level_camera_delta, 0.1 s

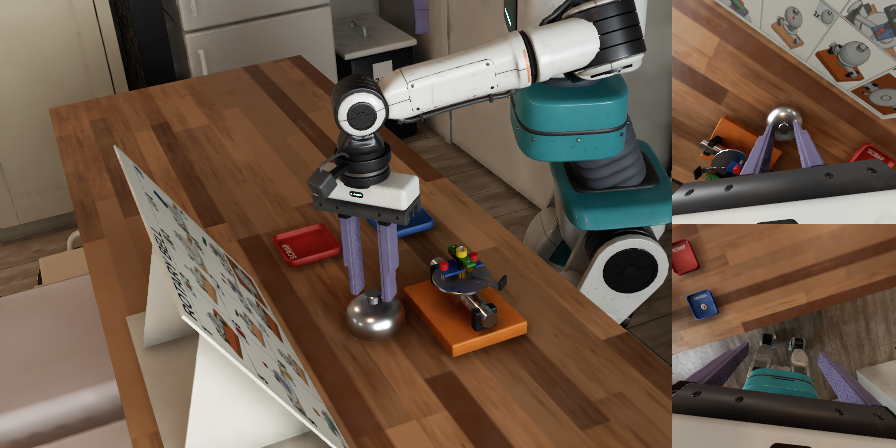R 112 450 1504, 0 100 0, 7 0 100, 128. L -9 641 939, 0 100 0, -89 0 46, 36. Base. Camera 1616, -5 50 87, 100 9 0

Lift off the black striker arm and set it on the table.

R500500500 L514475500500515500530 B500500500
